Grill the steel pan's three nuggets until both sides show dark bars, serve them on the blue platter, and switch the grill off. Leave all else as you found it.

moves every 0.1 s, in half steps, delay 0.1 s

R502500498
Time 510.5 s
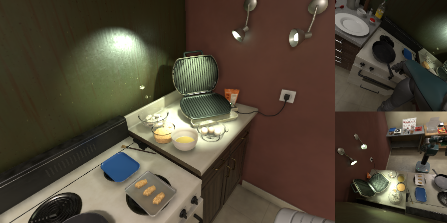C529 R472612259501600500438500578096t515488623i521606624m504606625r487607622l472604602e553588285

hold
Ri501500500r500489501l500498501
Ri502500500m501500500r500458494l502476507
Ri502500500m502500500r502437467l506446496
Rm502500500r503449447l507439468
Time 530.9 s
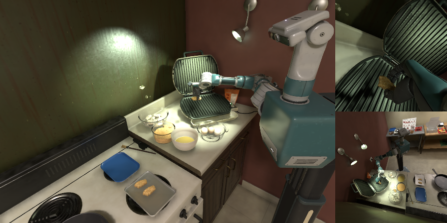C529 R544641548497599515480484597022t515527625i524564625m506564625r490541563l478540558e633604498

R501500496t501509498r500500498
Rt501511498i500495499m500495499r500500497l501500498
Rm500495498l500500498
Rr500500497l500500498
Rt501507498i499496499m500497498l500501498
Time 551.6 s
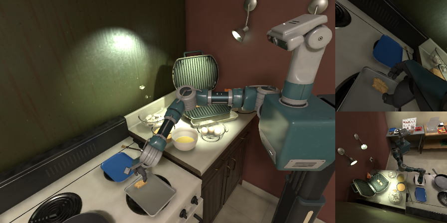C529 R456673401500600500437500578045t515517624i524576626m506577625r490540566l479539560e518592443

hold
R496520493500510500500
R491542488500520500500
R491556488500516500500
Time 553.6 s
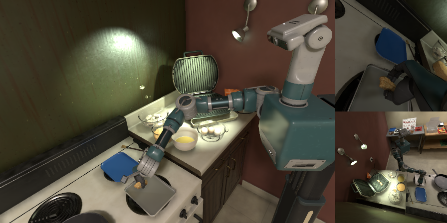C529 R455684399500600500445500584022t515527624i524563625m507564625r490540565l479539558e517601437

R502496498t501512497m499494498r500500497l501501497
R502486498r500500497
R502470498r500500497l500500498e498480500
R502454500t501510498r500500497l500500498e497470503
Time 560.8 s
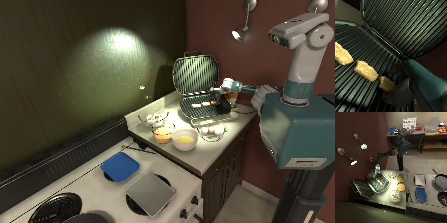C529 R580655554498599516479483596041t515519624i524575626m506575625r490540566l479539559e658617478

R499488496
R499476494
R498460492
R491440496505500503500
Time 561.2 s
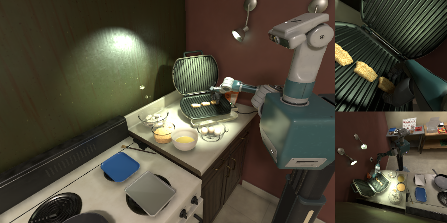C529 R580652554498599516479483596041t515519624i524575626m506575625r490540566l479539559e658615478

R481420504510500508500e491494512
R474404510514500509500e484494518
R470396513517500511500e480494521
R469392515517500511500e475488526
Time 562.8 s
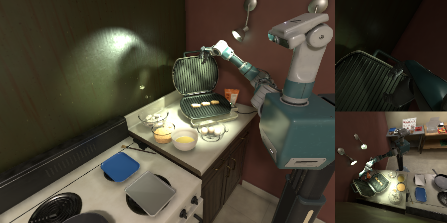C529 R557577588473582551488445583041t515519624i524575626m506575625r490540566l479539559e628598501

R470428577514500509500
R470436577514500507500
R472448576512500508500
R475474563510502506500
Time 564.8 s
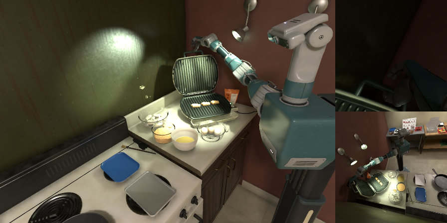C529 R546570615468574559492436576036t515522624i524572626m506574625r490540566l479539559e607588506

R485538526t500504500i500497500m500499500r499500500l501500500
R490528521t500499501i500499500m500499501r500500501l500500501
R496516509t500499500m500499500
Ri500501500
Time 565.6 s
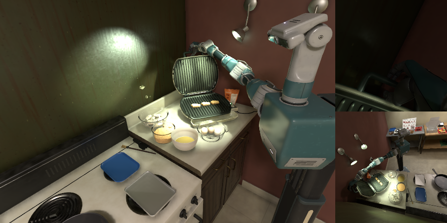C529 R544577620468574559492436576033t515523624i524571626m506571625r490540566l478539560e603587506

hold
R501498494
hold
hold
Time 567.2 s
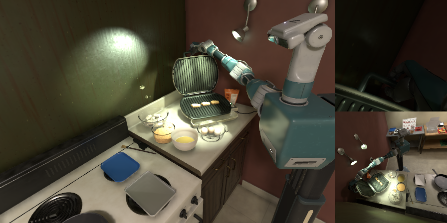C529 R543577620468574559492436576007t515535624i524556626m506559625r490540566l479539560e603587506

Rt500504500i499500500m500495500
Rt500505500m500495500
Rt500499500i499500500m500495500
Rt501509497i499495498m500497498r500500499l500500499
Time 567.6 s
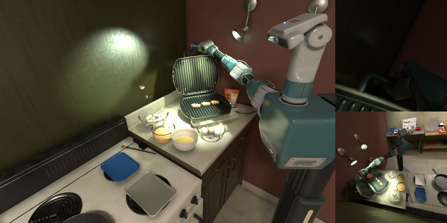C529 R543577620468574559492436576003t515537625i524557626m506553625r490540566l479539560e603587506

Rt503525489i498487495m499491494r500500497l500500497
Rt505538479i496480491m498485490
Rt506539476i496480490m498485490r500500497l501500497
Rt505538477r500500497l501501498
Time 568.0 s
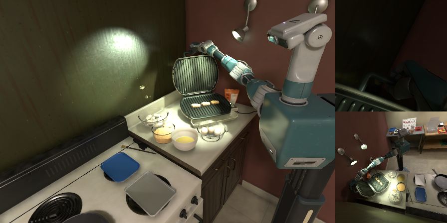C529 R544578620468574559492436577000t517542623i527553624m506548622r490540563l479539557e604587506

Rm498489494r500500497l501501498
Rt505536478i495481491r500500497l500500498
Rr500500497l500500498
Rm498487492l500500498
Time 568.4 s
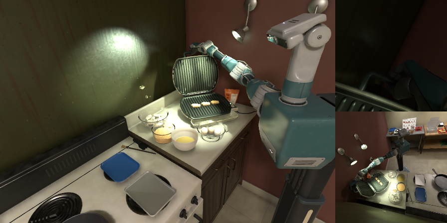C529 R543578620468574559492436576000t516543623i525554624m507548622r490540560l479540554e604587506

Rt504536478r500501498l500501498
R504486483500500500500r500501498l500501498
R507480466498500498500
R510472444493502495500r500501499l500501499
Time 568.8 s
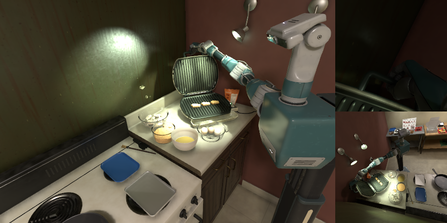C529 R544577619468574559492436576000t516543623i525553624m505547622r490541557l478541552e606588506

R513468423488502494500
R517468406484502493500
R520470391482502492500m499488492r499501499
R522470382481504490500m499489492
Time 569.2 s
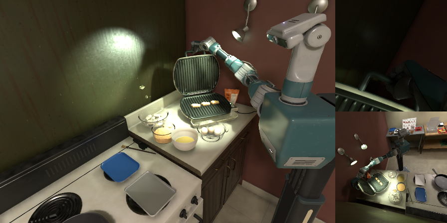C529 R547573604472580553492443581000t516543622i525552624m505546621r490541557l478542551e615591505

R522478380481504490500r499501499
R522488380479502490500r500501499
R521496378479502490500
R521504378479502490500
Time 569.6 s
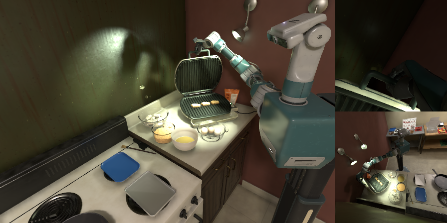C529 R552572579480588543491455589000t516543622i524550623m506545621r490543556l478542551e622593504

R521510378479502490500
R520518381479500490500t504535479
R520526383479500488500e503530497
R519536387479502488500e503536497
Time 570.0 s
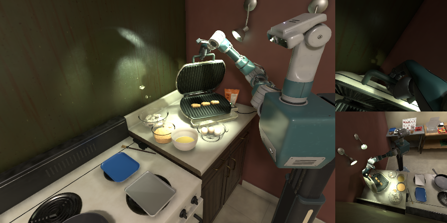C529 R557578557486594532490467594000t516544622i524550623m506545621r490543556l478542551e627596502

R518544391481502488500m499489493e511530493
R517550396481502490500
R518558397483500489500i495483492e540506485
R519566403483500489500t504533480i495483491m499488492e555492479
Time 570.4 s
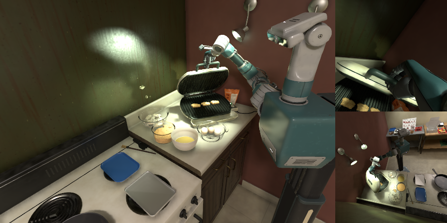C529 R561590537492597521490478597000t515546622i524551624m505545621r490543556l478542551e632600500

R518572408485500489500i495482490e560476474
R518576416484502491500i496480490
R517582422484500493500t503532481
R515588429485500495500
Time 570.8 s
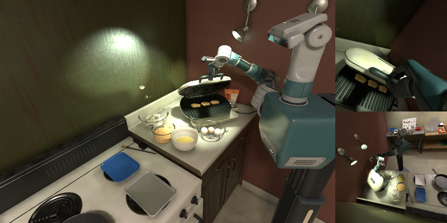C529 R565607521498599512490488599000t516546622i523552624m505545621r490543556l478542551e643599494

R514594435485500495500e563442463
R514598444485500497500
R514602452
R511608460
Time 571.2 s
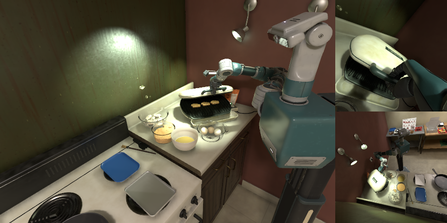C529 R567624511500600504489496599000t516546622i524552624m505545621r490543556l478542551e653591488

R509610469e514496489
R509604477500502500500i495480489e505498497
R507590486502502500500t502531481e497500505
R506576492e494498508
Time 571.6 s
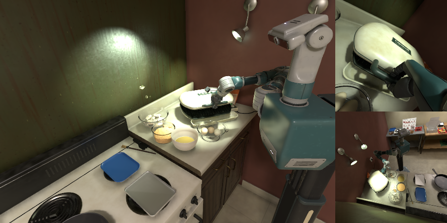C529 R568646505499600504490496599000t516547622i523552624m505545621r490543556l478542551e654590487

R505560497502500500500e492500508
R504536499
R504514499
hold
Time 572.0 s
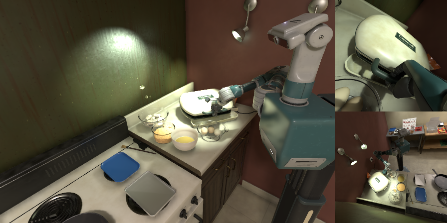C529 R568656505499600505489495599000t516547622i523551624m505545621r490543556l478542551e652590489

hold
hold
Rt501530482
hold
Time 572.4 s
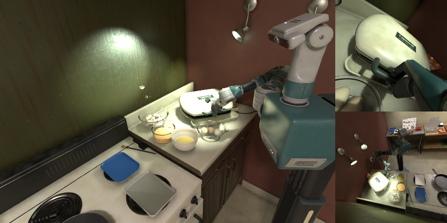C529 R568656505499600505489495599000t516547622i523551624m505545621r490543556l478542551e652590489

hold
Rm499488491
hold
hold
hold
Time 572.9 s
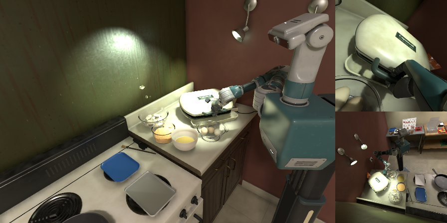C529 R568656505499600505489495599000t515547622i523551624m505545621r490543556l478542551e652590489

hold
hold
hold
Rt500530482
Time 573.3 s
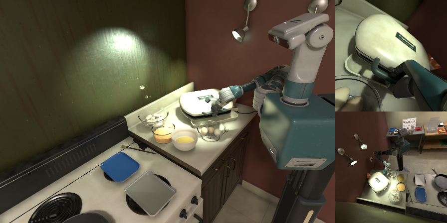C529 R568656505499600505489495599000t515547622i523551624m505545621r490543556l478542551e652590489

Ri495480489
Rm499487491
hold
hold
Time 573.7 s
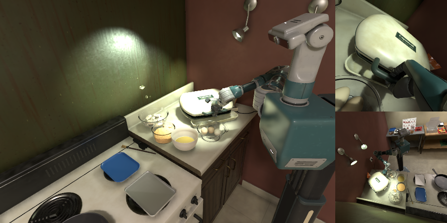C529 R568656505499600505489495599000t515547622i524551624m505545620r490543556l478542551e652590489

hold
hold
hold
Rt500529483
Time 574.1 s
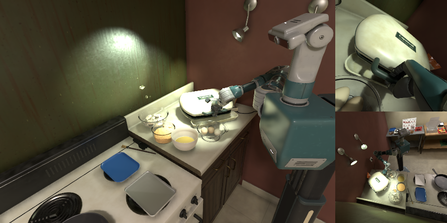C529 R568656505499600505489495599000t515547622i524551624m505545620r490543556l478542551e652590489

hold
Rt499529483
hold
hold
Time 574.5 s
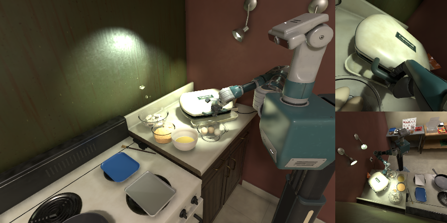C529 R568656505499600505489495599000t515547622i524551624m505545620r490543556l478542551e652590489

hold
hold
hold
hold
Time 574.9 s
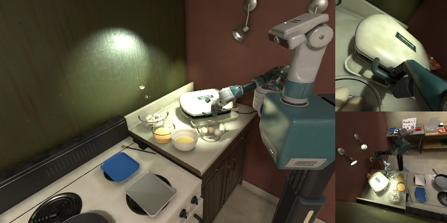C529 R568656505499600505489495599000t515547622i524551624m505545620r490543556l478542551e652590489

hold
Ri494480489
hold
hold
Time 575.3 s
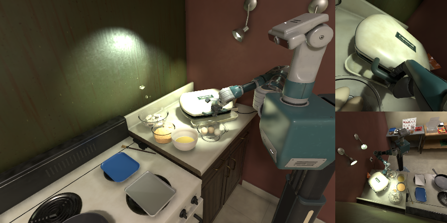C529 R568656505499600505489495599000t515547622i524551624m505545620r490543556l478542551e652590489

Rt498529483
hold
hold
hold
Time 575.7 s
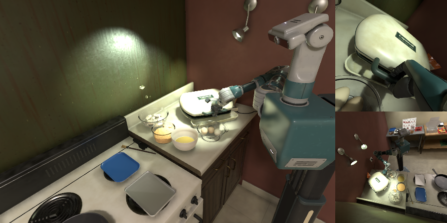C529 R568656505499600505489495599000t515547622i524551624m505545620r490543556l478542551e652590489

hold
hold
hold
Rt498528484
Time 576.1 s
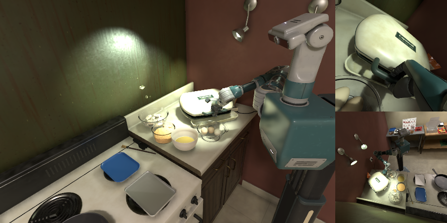C529 R568656505499600505489495599000t515547622i524551624m505545620r490543556l478542551e652590489

hold
hold
hold
hold
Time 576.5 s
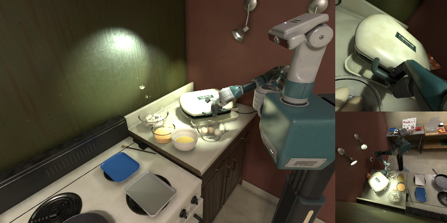C529 R568656505499600505489495599000t515546622i524551624m505545620r490543556l478542551e652590489

hold
Rt497528484i494480488
hold
hold
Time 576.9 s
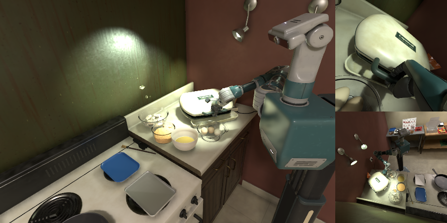C529 R568656505499600505489495599000t515546622i524550624m505545620r490543556l478542551e652590489

hold
hold
hold
hold
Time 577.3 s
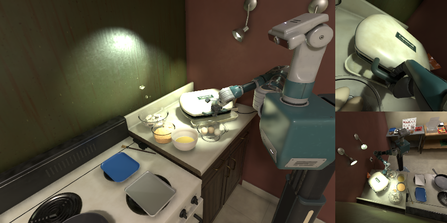C529 R568656505499600505489495599000t515546622i524550623m505545621r490543556l478542551e652590489

hold
hold
hold
hold
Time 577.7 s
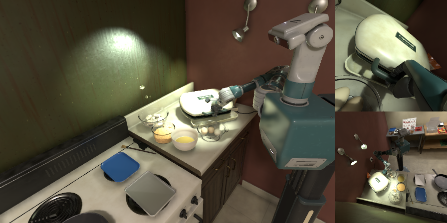C529 R568656505499600505489495599000t515546622i524550623m505545621r490543556l478542551e652590489

hold
hold
hold
hold
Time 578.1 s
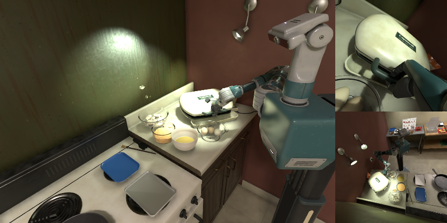C529 R568656505499600505489495599000t515546622i524550623m505545621r490543556l478542551e652590489

hold
hold
hold
hold
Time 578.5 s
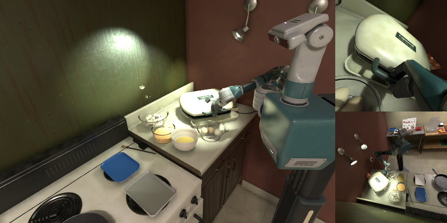C529 R568656505499600505489495599000t515546622i524550623m505545621r490543556l478542551e652590489

hold
hold
hold
hold
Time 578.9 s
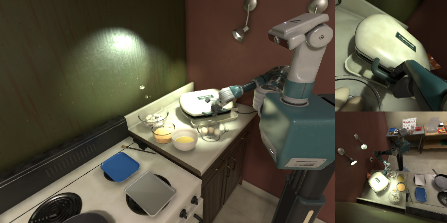C529 R568656505499600505489495599000t515546622i524550623m505545621r490543556l478542551e652590489

hold
hold
Ri494479488
hold
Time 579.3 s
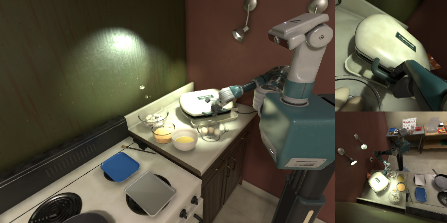C529 R568656505499600505489495599000t515546622i524550623m505545621r490543556l478542551e652590489

hold
hold
hold
hold
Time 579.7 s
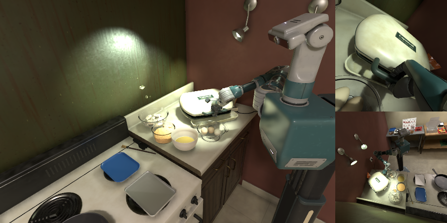C529 R568656505499600505489495599000t515546622i524550624m505545621r490543556l478542551e652590489

hold
hold
hold
hold
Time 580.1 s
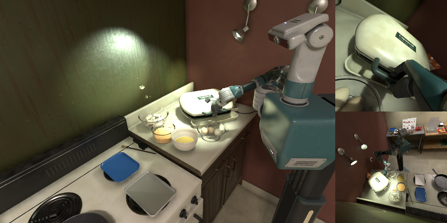C529 R568656505499600505489495599000t515546622i524550624m505545621r490543556l478542551e652590489

hold
hold
hold
hold
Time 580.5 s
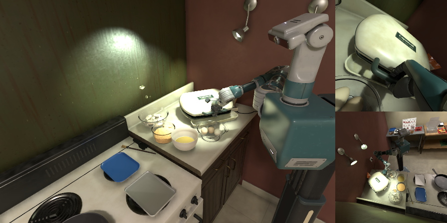C529 R568656505499600505489495599000t515546622i524550624m505544621r490543556l478542551e652590489

hold
hold
hold
hold
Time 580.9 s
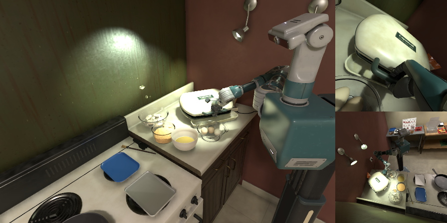C529 R568656505499600505489495599000t515546622i524550624m505545621r490543556l478542551e652590489

hold
hold
hold
hold
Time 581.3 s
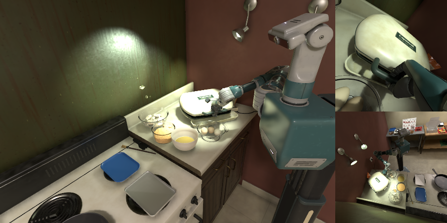C529 R568656505499600505489495599000t515546622i524550624m505544621r490543556l478542551e652590489

hold
hold
hold
hold
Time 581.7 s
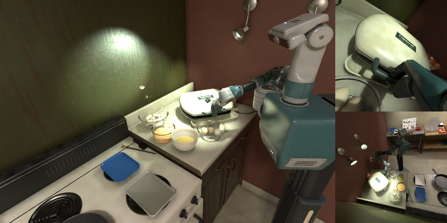C529 R568656505499600505489495599000t515546622i524550624m505544621r490543556l478542551e652590489

hold
hold
hold
hold
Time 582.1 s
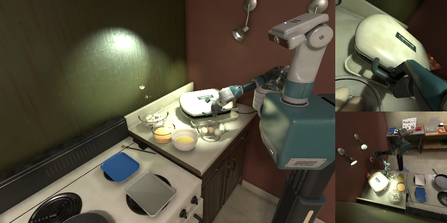C529 R568656505499600505489495599000t515546622i524550624m505544621r490543556l478542551e652590489

hold
hold
hold
hold
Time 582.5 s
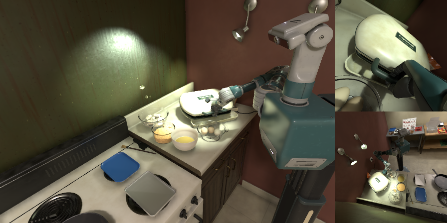C529 R568656505499600505489495599000t515546622i524550624m505544621r490543556l478542551e652590489

hold
hold
Ri494478487
hold
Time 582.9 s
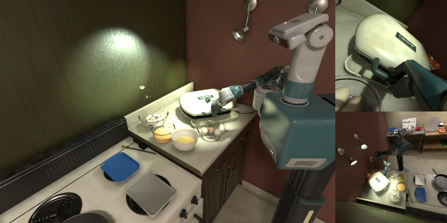C529 R568656505499600505489495599000t515546622i524550624m505544621r490543556l478542551e652590489

hold
hold
hold
hold
